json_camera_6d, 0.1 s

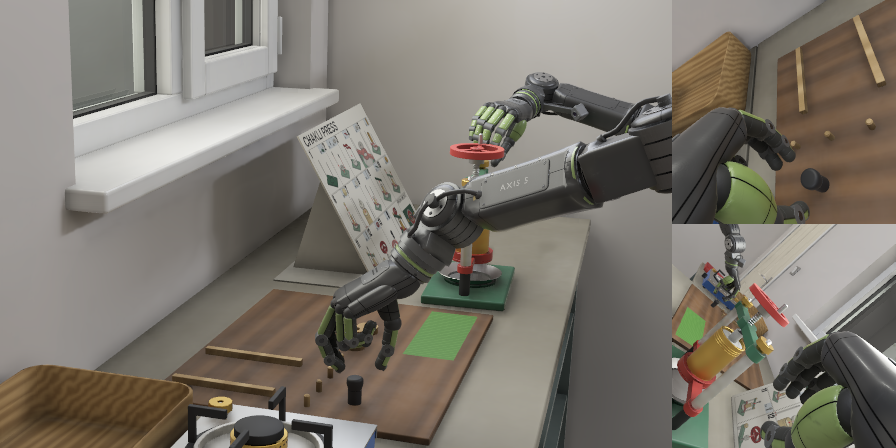R 296 -131 2034, -46 87 -20, -35 -38 -86, 30, tips 15 25 124, 21 69 125, 4 70 125, -12 70 122, -28 72 109. L 31 172 1376, -3 97 25, 100 2 6, 38, tips 15 -21 125, 24 -73 125, 6 -73 125, -10 -40 66, -21 -39 59. Base. Camera 588, 2 -97 -25
{"right": {"position": [0.296, -0.131, 2.034], "rotation": [0.817, 0.326, -0.476, -0.348, -0.379, -0.858], "gripper": 0.030, "thumb": [0.015, 0.025, 0.124], "index": [0.021, 0.069, 0.125], "middle": [0.004, 0.070, 0.125], "ring": [-0.012, 0.070, 0.122], "little": [-0.028, 0.072, 0.109]}, "left": {"position": [0.031, 0.172, 1.376], "rotation": [-0.049, -0.253, 0.966, 0.998, 0.019, 0.055], "gripper": 0.038, "thumb": [0.015, -0.021, 0.125], "index": [0.024, -0.073, 0.125], "middle": [0.006, -0.073, 0.125], "ring": [-0.010, -0.040, 0.066], "little": [-0.021, -0.039, 0.059]}, "base": [0.000, 0.000, 0.000]}

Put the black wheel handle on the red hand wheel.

{"right": {"position": [0.296, -0.131, 2.034], "rotation": [0.817, 0.326, -0.476, -0.348, -0.379, -0.858], "gripper": 0.030, "thumb": [0.015, 0.025, 0.124], "index": [0.021, 0.070, 0.125], "middle": [0.004, 0.070, 0.125], "ring": [-0.012, 0.070, 0.122], "little": [-0.028, 0.072, 0.109]}, "left": {"position": [0.028, 0.175, 1.380], "rotation": [-0.049, -0.254, 0.966, 0.998, 0.018, 0.055], "gripper": 0.037, "thumb": [0.015, -0.021, 0.125], "index": [0.024, -0.073, 0.125], "middle": [0.006, -0.073, 0.125], "ring": [-0.010, -0.040, 0.066], "little": [-0.021, -0.039, 0.059]}, "base": [0.000, 0.000, 0.000]}
